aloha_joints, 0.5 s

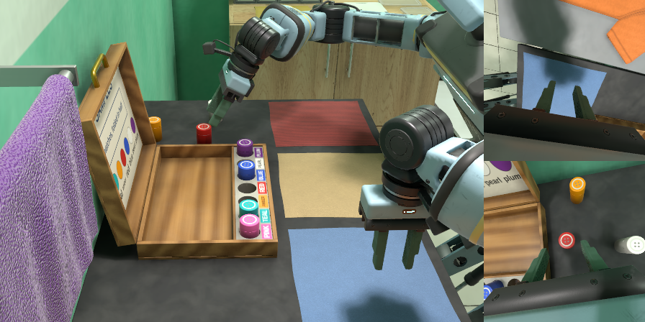R joints 119 38 -78 95 63 -79 51, 661 -191 90, 50 5 -87, 10 -100 0, 60. L joints 122 78 -70 129 -79 104 -37, 383 355 123, 0 0 -100, 100 1 0, 34. Torso joints 292. Base. Camera 623 975 680, -2 -85 -53, -100 2 0
[2.123, 1.365, -1.222, 2.257, -1.381, 1.812, -0.643, 0.31, 2.072, 0.670, -1.365, 1.657, 1.102, -1.385, 0.884, 0.55, 0.292, 0.000, 0.000, 0.000]

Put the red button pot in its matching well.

[2.124, 1.364, -1.221, 2.257, -1.380, 1.813, -0.642, 0.31, 2.072, 0.677, -1.374, 1.651, 1.099, -1.375, 0.888, 0.55, 0.292, 0.000, 0.000, 0.000]
